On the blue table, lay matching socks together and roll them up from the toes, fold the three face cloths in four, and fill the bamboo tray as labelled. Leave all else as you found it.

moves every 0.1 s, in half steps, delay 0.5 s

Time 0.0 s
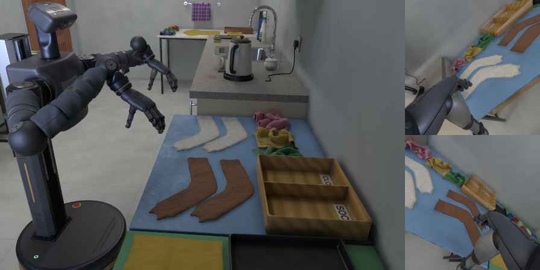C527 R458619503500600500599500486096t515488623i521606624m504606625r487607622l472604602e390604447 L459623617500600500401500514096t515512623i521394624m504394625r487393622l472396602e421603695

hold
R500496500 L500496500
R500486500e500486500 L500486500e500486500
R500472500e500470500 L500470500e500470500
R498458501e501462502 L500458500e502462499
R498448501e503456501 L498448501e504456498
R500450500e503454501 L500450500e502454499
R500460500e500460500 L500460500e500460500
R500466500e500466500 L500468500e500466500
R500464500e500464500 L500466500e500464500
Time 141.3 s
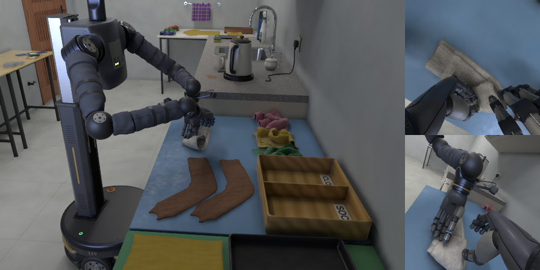C527 R502650568509594532550468581051t515514625i521580626m504580625r487581622l473583610e418617496 L493664578475552418474415454006t515463625i521443625m504443625r487442621l472440609e473621682

R500500500
hold
R500502500t500502500r500497500l500497500
R495508496501500497500t500507499i500497500m500499500
R493516490502498495500t500503500m500497500r500497500l500499499
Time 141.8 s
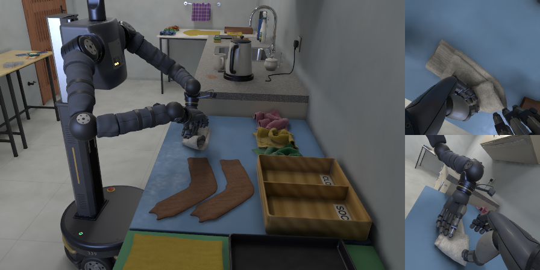C527 R498650565515593535550463578052t515513625i521580626m504580625r487581622l473583610e410616493 L493664578475552418474415454006t515463625i521443625m504442625r487442621l472440609e473621682

R491522487502498495500t500506499i500496500m500498500l500499499 Lm500500501
R489528488504498494500t500498500i500499500r501500500
R491530491503498492500
R495532496503498492500i500501500
R500532500l500501500
R503534505502500499500i500499500r499498500l500498500
R505530509500500500500t500505500i500497500m500499500r499495500l500494500 Lm500499500
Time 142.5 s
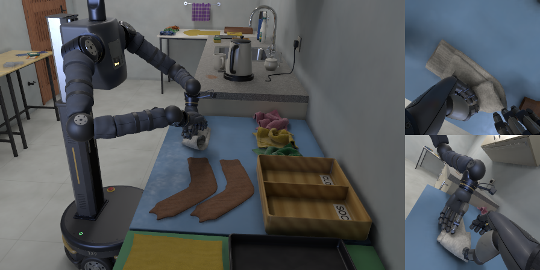C527 R497654563518592536548460578043t515519624i521577626m504578625r487578622l473580609e406618493 L493664578475552418474415454006t515463625i521443625m504443625r487442621l472440609e473621681

R505528511496500502500t500502500i500498500m500498500r499498500l500498500
R505522511491500505500t500506500i500497500r500496500l500496500
R506514508489500505500t500499500i500500499r500501500l500502500 Lm500499500
R505506504493500504500t500499500i500501500m500499500
R501502502
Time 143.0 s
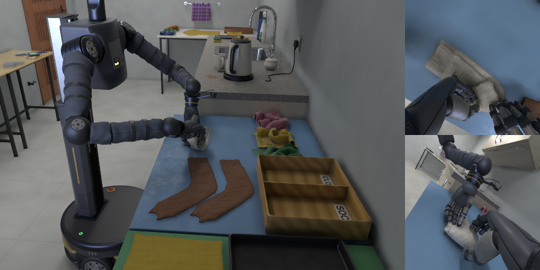C527 R496663563522590538545456578045t515517624i521576626m504578625r487576622l473577609e405622496 L493664578475552418474415454006t515463625i521443625m504443626r487442621l472440609e473621681

Rt500497500
Li501500501
Rt500501500i500497500m500497500r500497500l500497500
R501500502498500501500t500504500m500499500r500495500l500495500
R503498505496500502500t500509499i500495499m500498500
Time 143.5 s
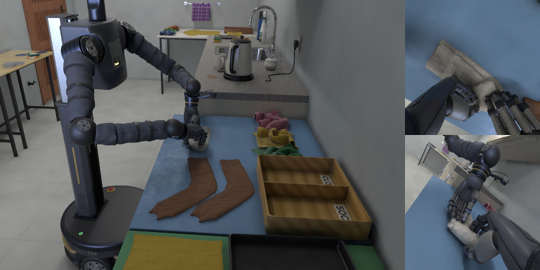C527 R498666564519593533547462580040t515520624i521575625m504576625r487575622l473577609e408622497 L493664578475552418474415454006t515463625i521442625m504442625r487442621l472440609e473621681

R504496507496500502500t501515497i500493498m500497499r500496500l500496500 Lm500500499
R504496507495500503500t501516496i500491498m500495499r500497500 Li499499499
R504496507t501512497m500495499r500497500l500497500
R504496507496502502500i500494500m500496500r500497500l500497500 Lm500499501
R503496505496502502500t500505500i500495500m500497500r500497500l500496500
R505496504496500502500t500505499i500495499m500497500r500497500
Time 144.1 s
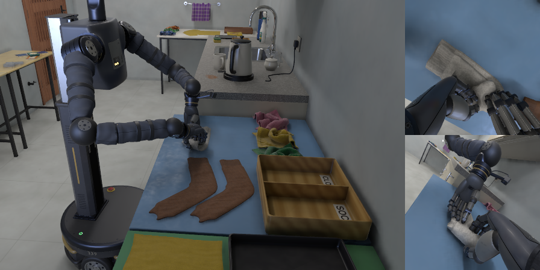C527 R498666565518593531547464581032t515525624i521572625m504574625r487571622l473573609e409622497 L493664578475552418474415454006t515463625i522443626m504442625r487442621l472440609e473621681

Rt501506499i500494499m500496500r500497500l500496500
R501500502t501506499r500497500
Rt501506498i499494499m500497499r500497500l500497500
Rt501507498i499493499m500496499r500497500l500497500
Rr500497500
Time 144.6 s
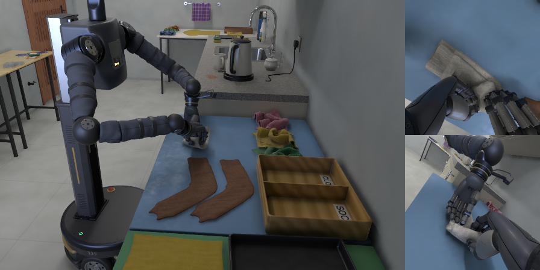C527 R499665566517595527548468582014t516537621i521565624m504567624r487566622l472568609e412621497 L493664578475552418474415454006t515463625i521443625m504442625r487442621l472440609e473621681

Rt501507498
Rt501508498i500493498m500497500r500498500l500498500 Li500500501m500500501
hold
Rt501509497i500492498m500496499r500498500
Rl500499500
Rt501510497
Rm501496499l500499500
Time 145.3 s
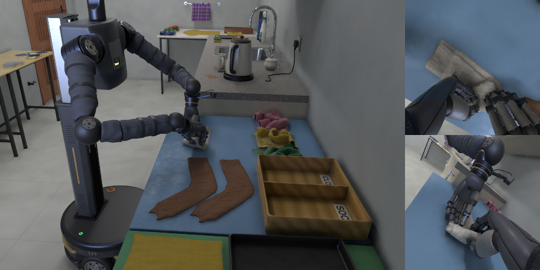C527 R499665567516595527548469582009t516539622i521562625m504563625r487560622l472562609e412621497 L493664578475552418474415454006t515463625i521442626m504443626r487442621l472440609e473621681

Ri500491498r500499500 L500490504m500500499
Rl500499500 L497478513
Rt501511496i499490497m500495498r500498500l500498500 L497464524502500499500
L496454536504504500500i500500499
L496452549508506498500
Rm500495499 L496454558510508497500
L499460564510510497500
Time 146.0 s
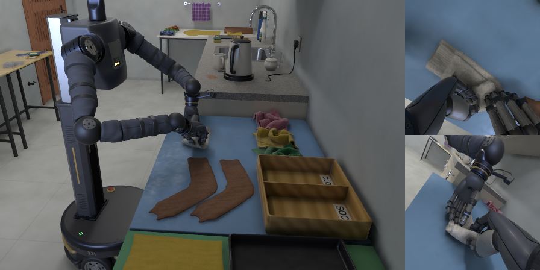C527 R499665567516595527548469582008t516539623i522562626m504562625r487558622l472560609e412621497 L493662579475552418474415454006t515463625i521443626m504443625r487442621l472440609e473620683

L500464565508510498500
Rt501512496i500490497 L498470566508510498500e500468549
L500472565510510497500
Rr500499500 L500474565510512497500
Rl500499500 L500476565507512496500
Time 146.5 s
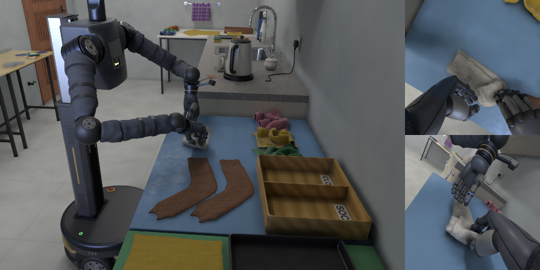C527 R499665567516595527548469582007t516539623i521562625m504561625r487556622l472558609e412621497 L492651591473557423471419450006t515463625i521443625m504443625r487442621l472440609e475614693

Rm500495498 L501478567507512496500
L501478569510512497500
L501480569510512497500
L501482569507512496500
L501484572507514496500
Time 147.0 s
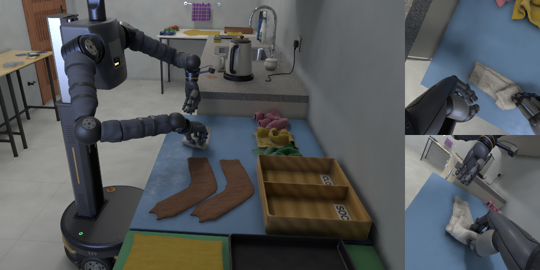C527 R499665567516595527548469582007t516539623i521562626m504561625r487556622l472558609e412621497 L492643610467564431463424447006t515463625i521443625m504443625r487442621l472440609e474606706

L503486572510512497500
L502490562508510498500
L502494548505508497500
L501498529504506498500
L501500511
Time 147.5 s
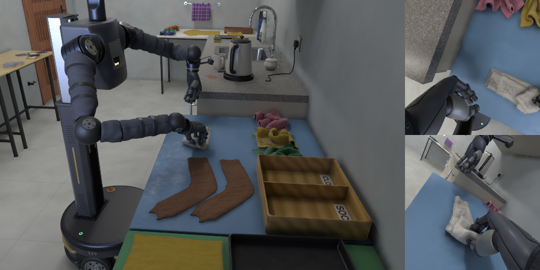C527 R499665567516595527548469582007t516539623i521562626m504561625r487556622l472557609e412621497 L492638629462570440455429446006t515463625i521443625m504443625r487442621l472440609e468599720

hold
hold
R500500500498500501500
R501496502493498504500
R501492506490496507500
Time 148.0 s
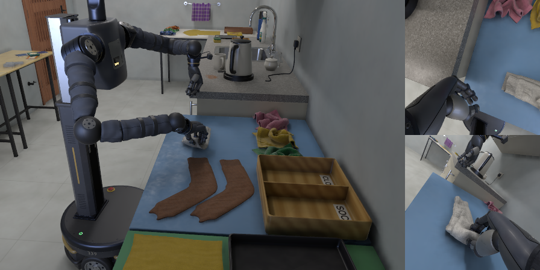C527 R499665567516595527548469582007t516539623i521562626m504561625r487556622l472557609e412621497 L492636643459574447449433446006t515463625i521443625m504443625r487442621l472440609e464595726

R504488512483494511500
R505486515477490512500
R506484517475490513500
R506486517473490514500t501513495
R505486518473490514500
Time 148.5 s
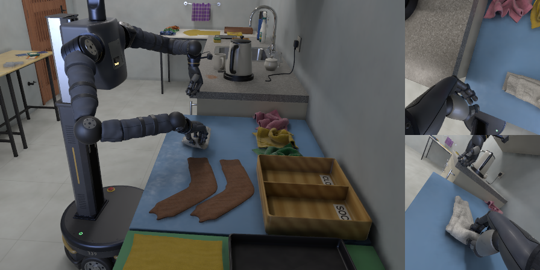C527 R499665567514596524548472583007t516539623i521562626m504561625r487556622l472557609e414620497 L492636643459574447449433446006t515463625i521443625m504443625r487442621l472440609e464595726

R506486520474490511500
R506486521473490509500
R507486523473488509500
R506488526473488509500
R506490524476490510500
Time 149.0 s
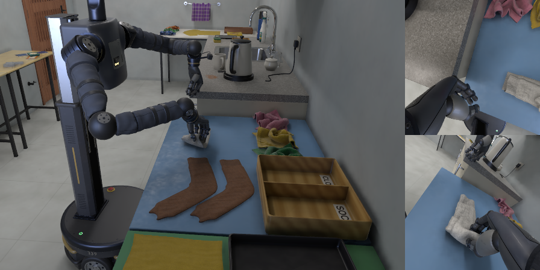C527 R500661570501600503542497591007t516539623i521561626m504561625r487556622l472557609e428617501 L492636643459574447449433446006t515463625i521443625m504443625r487442621l472440609e464595726

R503492514485494505500
hold
R500498500
hold
R501500502498498501500
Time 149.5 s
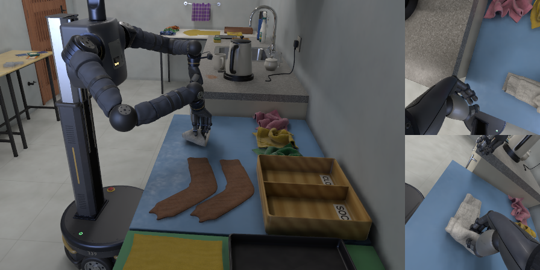C527 R501658576492597476531525592007t516539623i521561626m504560625r487556622l472557609e443613511 L492636643459574447449433446006t515463625i521443625m504443625r487442621l472440609e464595726

R504498512489494505500
R505496522479490508500
R506498526474490506500i499490497
R506502524472490507500
R506502524472490507500
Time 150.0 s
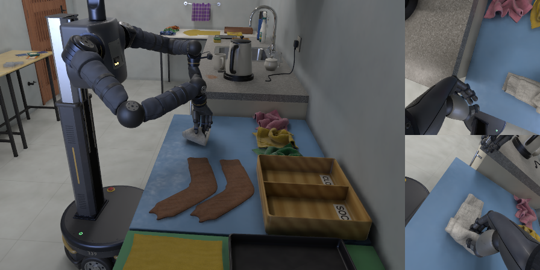C527 R501657576492596473530528591007t516539623i521561626m504560625r487556622l472557609e445612512 L492636643459574447449433446006t515463625i521443625m504443625r487442621l472440609e464595726

R506504524471490506500r500499500
R505506522471490504500
R505508522471488506500
R505508522473488505500
R505510522472490503500
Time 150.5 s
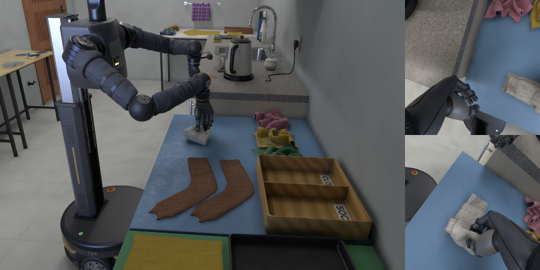C527 R503657582489586451519550584007t516539623i521561626m504560625r487555622l472557609e456608525 L492636643459574447449433446006t515463625i521443625m504443625r487442621l472440609e464595726

R504514521472490503500
R503520519472488503500
R501518515479490502500
R502514513485494501500
hold
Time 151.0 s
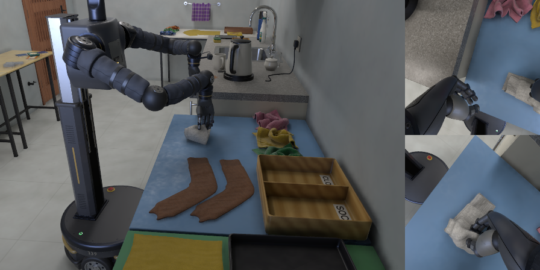C527 R504658587492569428508572569007t516538623i521561626m504560625r487555622l472557609e464605541 L492636643459574447449433446006t515463625i521443625m504443625r487442621l472440609e464595726

hold
hold
hold
hold
hold
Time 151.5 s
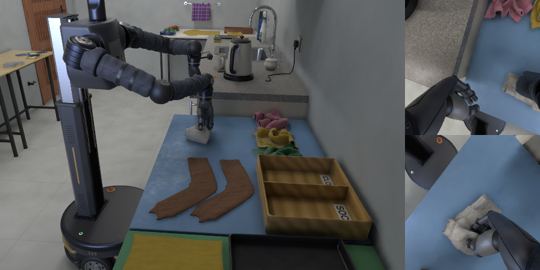C527 R505662590496556417502583556007t516538623i521561626m504560625r487555622l472557609e466605553 L492636643459574447449433446006t515463625i521443625m504443625r487442621l472440609e464595726

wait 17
R500494500497500499500
R500488500496498500500
R501482502494498501500
R501476502494500501500
R500474500493500499500e510478506
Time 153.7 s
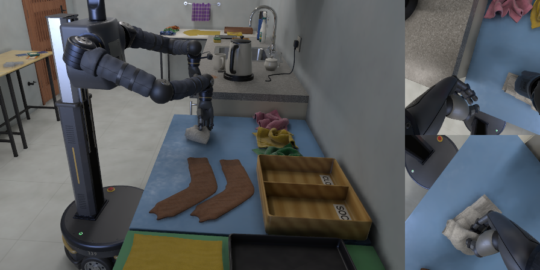C527 R505662590496556417503583556007t516538623i521561626m504560625r487555622l472557609e466605552 L492636643459574447449433446006t515463625i521443625m504443625r487442621l472440609e464595726

R500474500491500500500e511472508
R502474504491500500500e512472514
R504476507489500501500e508478521
R502482508491500500500e508480521
R501488506494500501500e504488516
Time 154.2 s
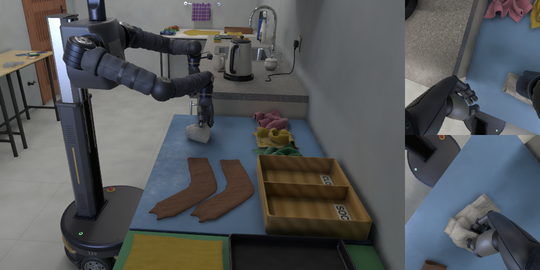C527 R505657590496551414502586551007t516538623i521561626m504560625r487555622l472557609e468601554 L492636643459574447449433446006t515463625i521443625m504443625r487442621l472440609e464595726

R501492502
hold
hold
hold
hold
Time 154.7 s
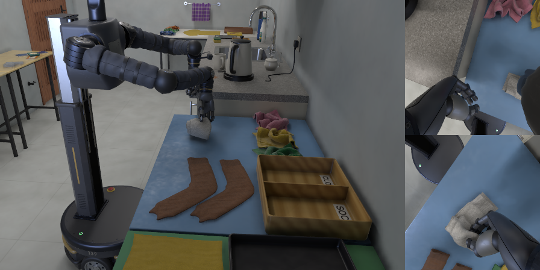C527 R506651592496544410502590544007t516538623i521561626m504560625r487555622l472557609e470596558 L492636643459574447449433446006t515463625i521443625m504443625r487442621l472440609e464595726

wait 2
R500504500
R500510500
R499516503497500499500
R499518503
R500518504500500500500
R500516504502500499500
R502514508504500500500
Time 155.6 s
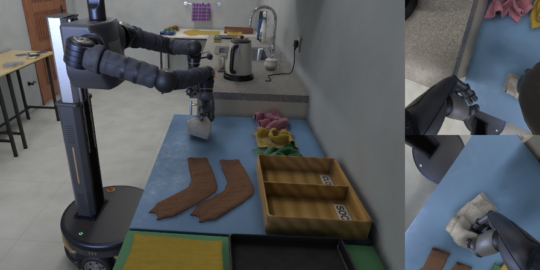C527 R506651592496544410502590544007t516538623i521561626m504560625r487555622l472557609e470596559 L492636643459574447449433446006t515463625i521443625m504443625r487442621l472440609e464595726

R502514513506500499500
R501514515506500499500
R501512515506500499500
R503510514509500500500
R502510513511500499500
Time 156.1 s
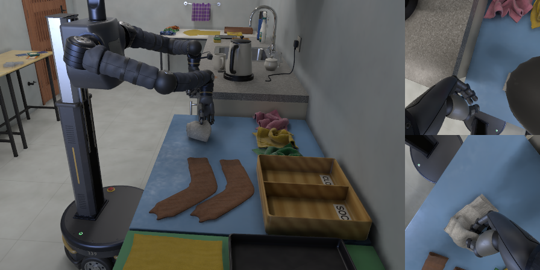C527 R506656593496545411502589545007t516538623i521561626m504560625r487555622l472557609e469598561 L492636643459574447449433446006t515463625i521443625m504443625r487442621l472440609e464595726

R502510513511500499500
R503510514511500499500
R502508513509500500500
R500506509
R500502504503500501500
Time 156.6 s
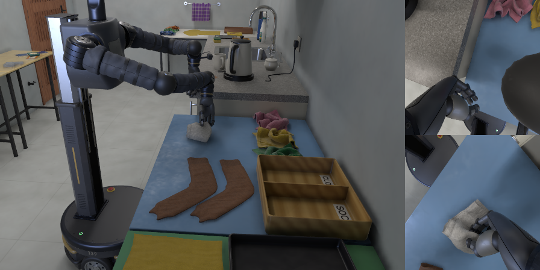C527 R507660598496552415503585552007t516538623i521561626m504560625r487555622l472557609e468600562 L492636643459574447449433446006t515463625i521443625m504443625r487442621l472440609e464595726

hold
hold
hold
R501502502515500499500
R500506504530500498500t501510497i500492498m501497499r500502500l500501501
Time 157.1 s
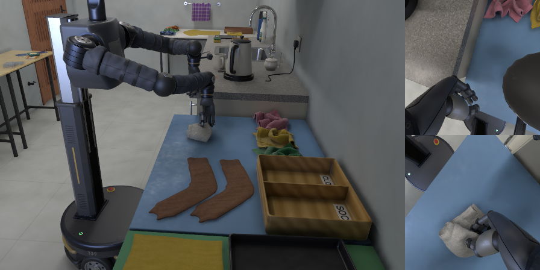C527 R507662600496557418503582557007t516539623i521561626m504560625r487555622l472557609e468601562 L492636643459574447449433446006t515463625i521443625m504443625r487442621l472440609e464595726

R499506503535502498500t500501500i500497499m501500500r500505500l500505501
R499504503535504498500t499493501i500502499m500503500r500509500l500508500
R499502503532504497500t499489501i500505499m500506500r500509500
R499500503529502496500t499492501i500503500m500503500r500505500l500505500
R499502503529502499500t500490500i500507500m500506500r500506500l500507500
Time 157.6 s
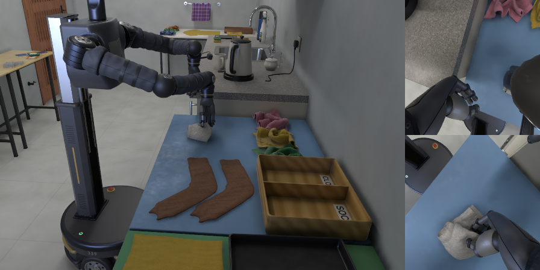C527 R507663601497568427503573568007t516539623i521561626m504560625r487556622l472558609e467602557 L492636643459574447449433446006t515463625i521443625m504443625r487442621l472440609e464595726

R501502502529502499500t500492500i500504500m500503500
R501502502528502497500t500492500i500505500m500505500r500506500l501506500
R501500502528502497500t500498500l501504500
R501500502529502499500t500498500i500504500m500505500r500505500l500505500e481514463
R500500500529504499500t501498500i500504500m500504500r500504500l500504500
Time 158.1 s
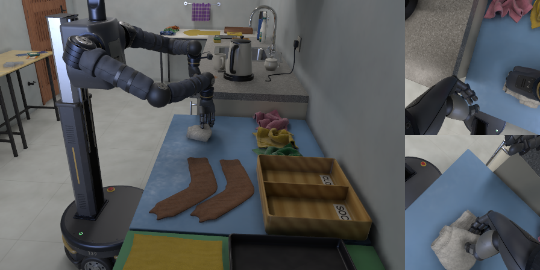C527 R507664603497586450507550586026t515526624i521567625m504567625r487566622l472568609e464607544 L492636643459574447449433446006t515463625i521443625m504443625r487442621l472440609e464595726

R502498499527508500500
R503498496524512503500t501498500i500502500m500502500r500502500l500502500
R504496495525514505500
R504498495525514505500t500498500i500501500m500502500r500502500
R504498495523516506500m500501500l500501500
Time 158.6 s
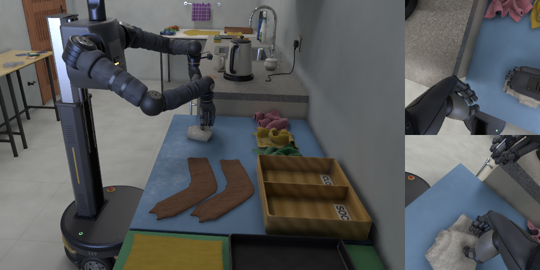C527 R508664604497596472510528596037t515520624i521573625m504573625r487573622l472575609e458612535 L492636643459574447449433446006t515463625i521443625m504443625r487442621l472440609e464596726

R504498495522516504500t501500500i500499500m500499500r501500500l500500499
R504498494522516504500t500501500i500499500m500499500r500499500l500499500
R503498492521516502500i501500500r500497500l500498500
R503498492521518501500t500506500i500498500m500499500r500494500l500494500
R503498492521518502500t500503500m500498500r500498500l500499500
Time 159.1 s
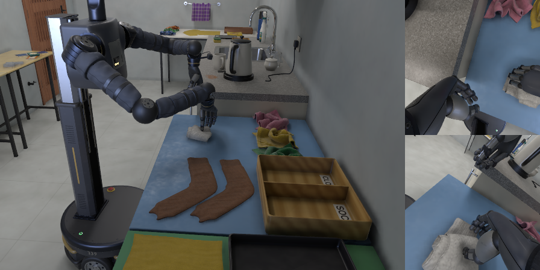C527 R509664604491600498523504597043t515517624i521575625m504575625r487576622l472577609e453617529 L492636643459574447449433446006t515463625i521443625m504443625r487442621l472440609e464596726

R503498492521516502500t501505500i500497500r500496500l500496500
R503498492519516502500t501500500i499500500m500499500r500501500l500501500
R500500496512510501500i500500501r500501500l500501500
Rt500498500i500501500
hold
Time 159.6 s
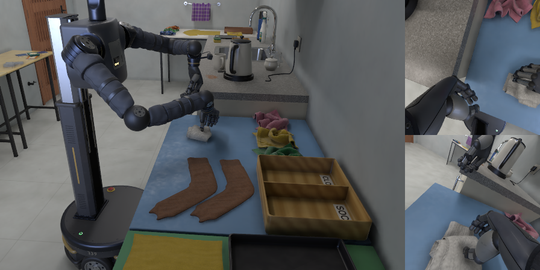C527 R510663603490598518537487592037t515521624i521573625m504574625r488571622l472573609e445622524 L492636643459574447449433446006t515463625i521443625m504443625r487442621l472440609e464596726

hold
L502504490496496502500
L505508475493490504500
L510512461489486505500e511512483
L511518452487482505500e511516478
L509520448485480505500
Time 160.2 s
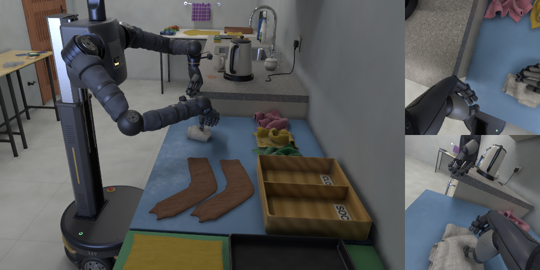C527 R510662603491596527544479587036t515521624i521573625m504573625r487572622l472574609e442625522 L492636643459574447449433446006t515463625i521443625m504443625r487442621l472440609e464596726

L507522447485482505500
L505522448487484505500
L503522449488484504500
L503524449489486505500
L501526450491488505500
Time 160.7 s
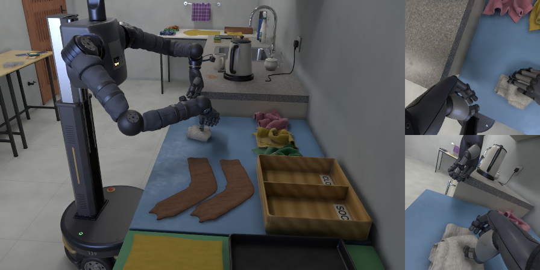C527 R510662603491596527544479588036t515521624i521573625m504573625r487572622l472574609e442625522 L495640632464566434460426447006t515463625i521443625m504443625r487442621l472440609e466600721

L499526449490490503500
Rt499499500 L500526451492490502500
L500522460494492501500
L499516471494494501500
L497508486
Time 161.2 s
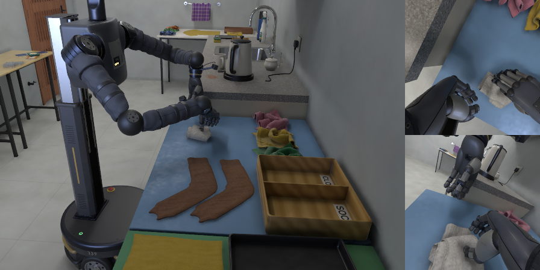C527 R510662603491596527544479588036t515521624i521573625m504573625r487572622l472574609e442625522 L496645618470558424470419450006t515463625i521443625m504443625r487442621l472440609e468607713

L498502496
Rt500500501
hold
Rt501500501 L500500500
L499502494
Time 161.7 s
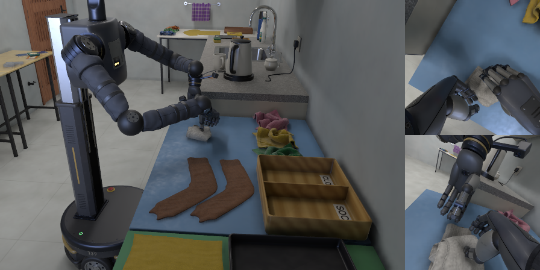C527 R510662603491596527544479588037t514521624i521573625m504573625r487572622l472574609e442625522 L496651607475552418475415454006t515463625i521443625m504443625r487442621l472440609e469613708

Rt501499500 L500504487501500502500
L500508478501502502500
Rt500499499 L502510472501502502500
L502514472503502501500
L502516477503502501500
L502518481e507502483
